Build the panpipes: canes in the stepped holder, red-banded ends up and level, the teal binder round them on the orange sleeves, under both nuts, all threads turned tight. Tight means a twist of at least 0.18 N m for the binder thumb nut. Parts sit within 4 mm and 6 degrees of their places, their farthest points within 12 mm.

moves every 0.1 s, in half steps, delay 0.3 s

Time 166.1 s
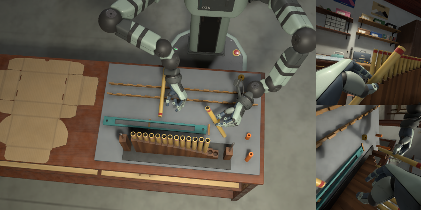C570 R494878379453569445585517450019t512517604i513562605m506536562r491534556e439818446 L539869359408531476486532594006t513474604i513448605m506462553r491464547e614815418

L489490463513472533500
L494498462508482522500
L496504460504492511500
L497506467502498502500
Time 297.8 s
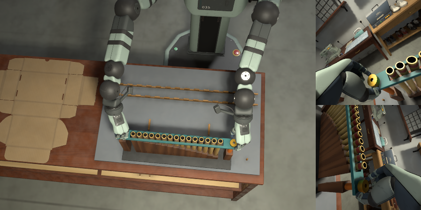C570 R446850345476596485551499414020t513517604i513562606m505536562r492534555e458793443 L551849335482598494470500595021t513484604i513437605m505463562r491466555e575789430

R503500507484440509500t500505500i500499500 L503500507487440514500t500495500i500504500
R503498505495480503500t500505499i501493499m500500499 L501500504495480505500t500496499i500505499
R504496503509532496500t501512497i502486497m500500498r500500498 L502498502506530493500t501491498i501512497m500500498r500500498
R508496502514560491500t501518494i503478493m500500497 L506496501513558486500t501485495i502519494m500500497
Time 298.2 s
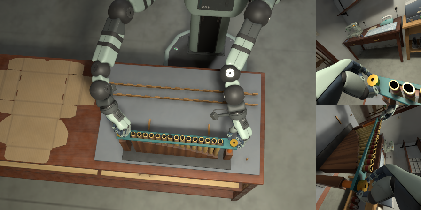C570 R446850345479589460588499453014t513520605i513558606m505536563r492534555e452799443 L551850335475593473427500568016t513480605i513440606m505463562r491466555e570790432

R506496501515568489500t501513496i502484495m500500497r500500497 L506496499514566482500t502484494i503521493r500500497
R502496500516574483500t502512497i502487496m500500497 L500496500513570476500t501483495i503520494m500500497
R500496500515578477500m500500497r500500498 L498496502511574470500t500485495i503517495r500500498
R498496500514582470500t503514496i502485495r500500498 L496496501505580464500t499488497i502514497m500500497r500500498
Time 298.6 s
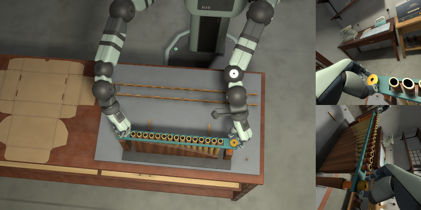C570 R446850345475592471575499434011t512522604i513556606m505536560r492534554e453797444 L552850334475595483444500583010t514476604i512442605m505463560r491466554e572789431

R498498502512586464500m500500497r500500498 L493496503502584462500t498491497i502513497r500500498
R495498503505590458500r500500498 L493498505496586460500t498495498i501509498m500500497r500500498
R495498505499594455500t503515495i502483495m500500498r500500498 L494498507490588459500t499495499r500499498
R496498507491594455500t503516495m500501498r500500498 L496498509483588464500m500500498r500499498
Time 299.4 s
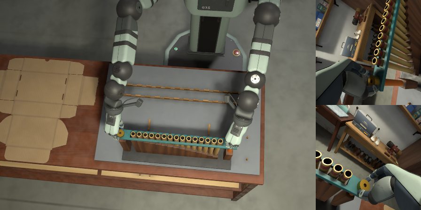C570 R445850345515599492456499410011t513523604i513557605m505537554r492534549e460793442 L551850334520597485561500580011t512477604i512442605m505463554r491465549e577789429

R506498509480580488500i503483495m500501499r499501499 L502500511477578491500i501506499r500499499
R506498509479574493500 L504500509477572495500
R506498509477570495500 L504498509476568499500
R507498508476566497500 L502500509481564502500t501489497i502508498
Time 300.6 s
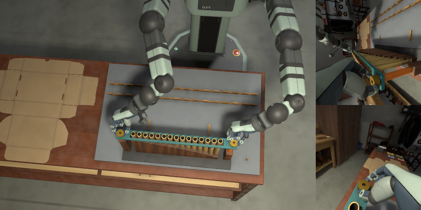C570 R446851346489581442402501520012t513523604i513557605m505538553r491536547e479800432 L552850335478579442594500465011t514477604i513444605m505462553r491464547e599812416

R499496504504486499500t501506498i501492498 L492498509504488499500t500490497i500508498
R497496504513464499500t500501500i500501500 L490498508509466498500t501500500i501500500e470428524
R495496503518448500500t500499500 L491496506513448497500t501500500i501499500e455408538
R493496503522438501500 L493496505517438497500t501500500
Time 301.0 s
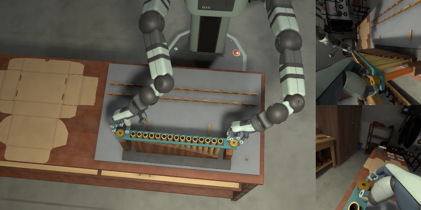C570 R446851346489581443402500519012t513523604i513557605m505538553r491536547e479800432 L551850334479579443594500466011t513477604i513445605m505462553r491464547e599812416

R494498499524432503500t500498500i501500500 L494498501523432499500i500498500
R496498497521426507500 L496498499524428503500t501499499i500498500
R496498497518422510500t499495500i500504500 L498498498523422507500t501502499i500496500
R498500498519418514500t500495501i500504500m500499504r500499504 L500498498522418511500i500497500
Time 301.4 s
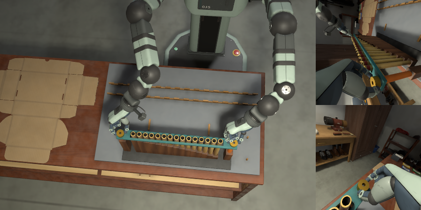C570 R446850346510589456402500478014t513522604i513559606m505538553r491536547e468794438 L551850335502585448600500504016t513481605i514444605m505462553r491464547e591795423

R501498496522414521500m500498506r501498505 L502498498521416515500t499503500i499497500m500501503r500501503
R505498497520412531500i500501500m500498506r501498506 L505498497522414521500m500501506r500502505
R509498498516410538500i500499500m500500506r500499505 L507498495523412527500i499498501m500502506r500502506
R510498500511408543500m500500504 L509498496519410535500m500500505r500501505
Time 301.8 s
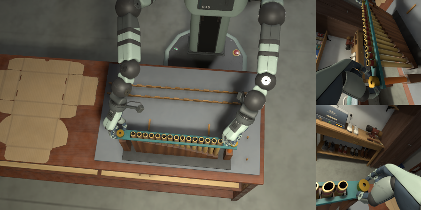C570 R445851345521596481432500427020t513517604i513563606m505537555r491535549e459792443 L551850335520594472581501559019t514482604i514440605m505462553r491464547e581789428

R510496502505408544500r500500502 L510496500512410539500i499499500m500500504r500500504
R507496506497410542500 L507498504505414542500
R507496508490414539500m500500501 L507498506500418541500
R506498509485418532500r500500501 L509498506495420536500
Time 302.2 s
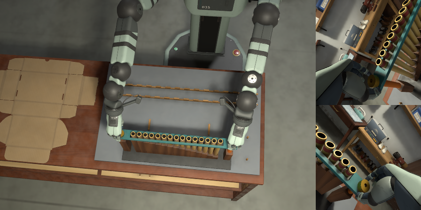C570 R445851345498600499495499400021t513516605i513563606m505536561r491534554e461794441 L551850334507600498526500597020t513484604i513438606m505464560r491466553e576790429

R504498509484422525500t500503500i500497500 L507498506491424531500t500498500i500502500
R503500507484426519500t500506500i500494500 L503500505486430526500t500496500i500504500
R501500506485430515500i500494500 L503502507485434521500i500504500
R501498506483434511500t500505500i500494500 L503502507486436518500t500496500i500505500
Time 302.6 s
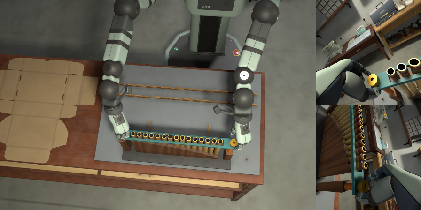C570 R446850345475595482556499417021t513516605i513563606m505536562r492534555e458793443 L552850335480598492464500593020t513484604i513437605m505464562r491466555e575788430

R501498506487452505500t500503499i500495499 L503500507490454510500i500499500
R504498503500502500500t500509497i501490497m500500498r500500498 L501500504500500500500t499497501i500499500
R506498501511546494500t500514496i502484495m500500497 L504498501510544490500t499497501
R508494502516564491500r500500497 L508496500514562484500t500499500i501506499
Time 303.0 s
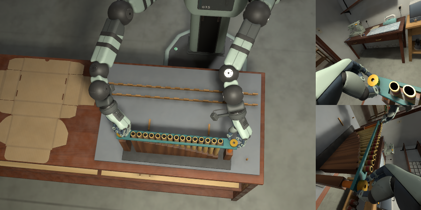C570 R445850345481589459590499456013t513521605i513558606m505536562r492534556e451800443 L551850335475592471425500566015t513479604i513440605m505464562r491466555e569790431

R504496499515570487500t502516495i503482494m500500497 L504496499512568480500t501492498i501513498m500500499r500500499
R500496498514576481500m500500497r500500498 L498498498512572474500t501485495i502519495m500500497r500500497
R498496500516580475500t504518495r500500498 L494496499509576467500t501481494i502520494
R496498499513584466500t504517495m500500497r500500498 L493496503506580462500i503520494m500500497
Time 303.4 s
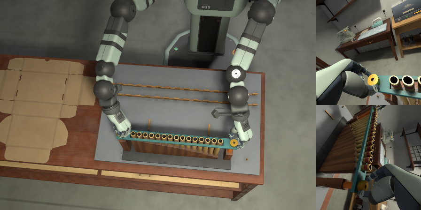C570 R446850345475593474571500430011t511523604i513556605m505536560r492534553e454796443 L552850335476596485448500586012t513477605i513441605m505464562r491466555e573789431

R496498501508588461500r500500498 L493498505500582461500m500500497r500500498
R495498503503590458500 L492498507492586460500t501483494i503519494r500500498
R495500505497590456500t504516495i501484495m500500498r500501498 L492498509486590460500t501485495i503517495m500500497r500500498
R494500509488590459500r500501498 L494498511481590465500t501487496i503516496r500500498
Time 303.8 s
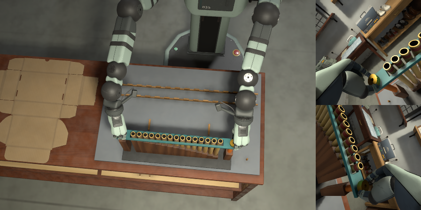C570 R446850345488599497517499401010t511523604i514556605m505536556r492534551e460793442 L552850334498600500505500600010t513476604i512443605m505464558r491466552e576789429

R496500511483592464500t505516495m500501498e491500506 L495498513480588471500i503515496m500500498r500499498
R499498512480590469500t504515496i502485496r500501498e498502502 L495498513478586479500t502488497m500499498r500499498
R501500513478586477500t503514496 L498500512479584485500t502489497i502514496r500499498
R504498511479582485500i502486496r500501499 L499500512477580491500t502489497i501512497
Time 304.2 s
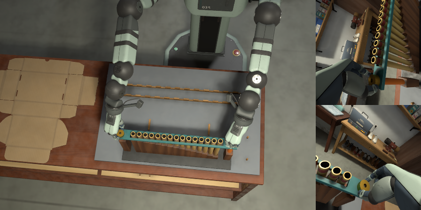C570 R445850345517598490450499413010t512523604i513556605m505536554r492535549e460792442 L551850334521596481566500575010t512476604i513442605m505464555r491466550e577789429

R504498509480578490500t502512497 L501500513477576495500t502490497i501510497m500499499r500499499
R506498509477572493500t502511497i502487496 L504500511476572497500
R506498509477568495500 L502498511478568499500i502509498
R507500508478564497500t502511497 L500498510483564503500t503487497
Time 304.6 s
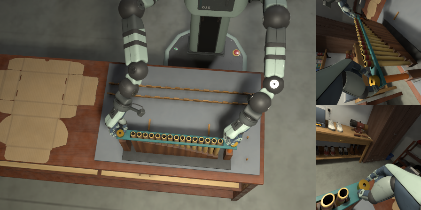C570 R445851345516591463408500460011t513524604i513557605m505537553r492536547e462792442 L551850334511588455597500523012t511478605i512444605m505463553r491465547e584790427

R505498507482552500500t501508498i500491498 L502498509487552503500t502488497i501507498
R501498504496510501500t500503499i500497499 L501498506497510504500t500495499i500501500
R497496504511468498500t500499500i501500500 L494498507508466500500t499499500i499499500e477446522
R493496505519444498500i501499500 L490496508515444497500t499501500i500499500
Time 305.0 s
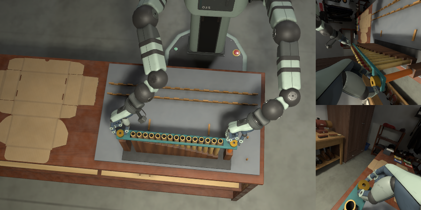C570 R446851346495583445400500509011t514523604i513557605m505537553r492536547e474796435 L551850335485581443596499474013t513480605i513446605m505462553r491464547e595802419

R491496502522434503500t500498500i500499500 L493496505521436498500t500501500
R495498497523428507500t500499500i500500499 L494498499524430503500i500498500
R497500495521424508500t500497500i500503500 L497500495523424505500t501502500i500497500
R499500496520420512500t500495500i501505500m500499503r500499502 L499498496523420509500t501504500i500496500m500501503r500501502
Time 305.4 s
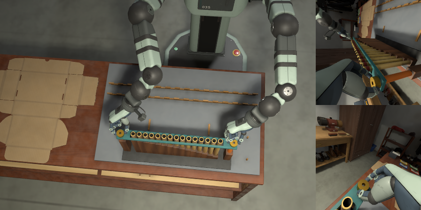C570 R445850346508588452401500485014t514521604i513559606m505537553r492536547e470794437 L551850335499584446600500497016t511481605i513444605m505462553r491464547e592796422

R500498498521416517500t499495500i500504500m500500505r500498505 L500496498522418513500t501503500i500496500m500501506r500502505
R502496498521412527500t499497500i499501500m500500505r500498506 L503496496523416517500m500502506r500502506
R507496497519410535500m500500505r500499505 L505498497521412525500i500498500m500501506r500501505
R509498498514408540500m500500504r500500504 L509500496520410533500m500500504r500500504
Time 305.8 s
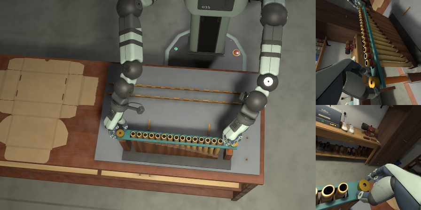C570 R445851345521595477426500432019t513518604i513562606m505537554r492535548e460792443 L551850335519593468585500553020t512484605i513440605m505463554r491464548e582789428

R510498500507408544500m500500504 L511498498516412538500
R509498504501410545500m500500502 L510496500510414541500
R509496506493412542500 L509498504503414542500m500500501
R507496508489416534500 L507498506496418538500
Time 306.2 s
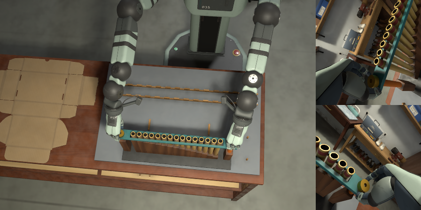C570 R445851345502600499486499401021t513516604i512563605m505537561r492534554e460794441 L551850334511599496534500594021t513484605i513437605m505464561r491466554e577790429

R504496509486420530500i500499500 L507498506491422533500t500499500
R502500509483424523500t500504500i500495500 L505500507488428528500t500495500i500504500
R503500507485428515500t500505500i500494500 L503502507487432524500t500494500
R501500506485432511500i500494500 L503502507486434519500i500505500
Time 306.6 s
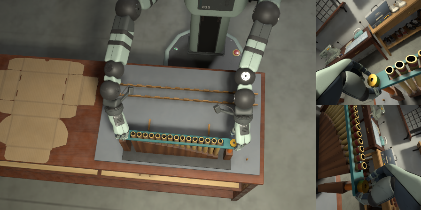C570 R446850345476596486550499413021t513516604i512563605m505537562r492534555e459793443 L551850335483598494471501596021t513484605i513437605m505464562r491466555e576789430

R501500506484438509500t500504500i500499500 L503500507486438516500t500495500i500499500
R501498506493476503500t500501500 L503500505495476505500t500497499i500504499
R504496503507526495500t500505499i501492498 L502498502505526495500t500491497i501510497m500500498r500500498
R508494500514558493500t501511497i503483496m500500498r500500498 L506496501513556486500t501486495i502518495m500500497
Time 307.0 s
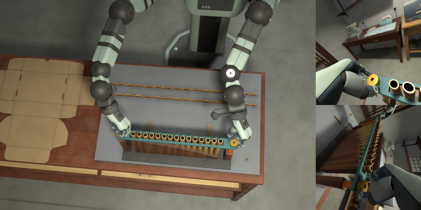C570 R446850345479590461588499452015t513520604i512558606m505537562r492534555e452799443 L552850335475593473427500569014t513479605i513440605m505464562r491466555e571790431

R508496500515568489500t502518494i504477492m500500497 L506496499514566482500t501486495r500500498
R502496500516572483500t502519494i503480493r500500498 L502496498513570476500t501485495i503518495m500500497r500500498
R498498500515576479500t503520494m500500497r500500498 L498496500511574470500m500500497r500500498
R498498502514582472500t504519494r500500498 L496496501507578465500r500500498
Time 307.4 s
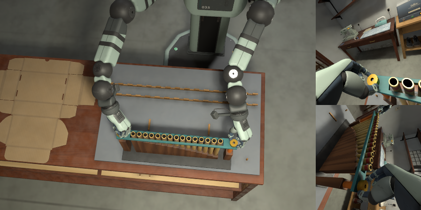C570 R446850345475592471575499434012t512522604i513556605m505537561r492534554e454797443 L552850335475595483443500582010t514475604i513442605m505464560r491466554e572789431

R496498501511586466500t504518494i502482494m500500497r500500498 L493496503504582462500t499490497i501511497m500500497r500500498
R493498503507588458500t505516495i502483494r500500498 L493496505496586460500t498495499i500507499r500500498
R493498505499592455500t505515496i502483495m500500497r500500498 L492498507488588459500m500500498r500500498
R494500507491592457500t504511498i501487497r500500498e492508498 L494498509484588462500m500500498r500499498
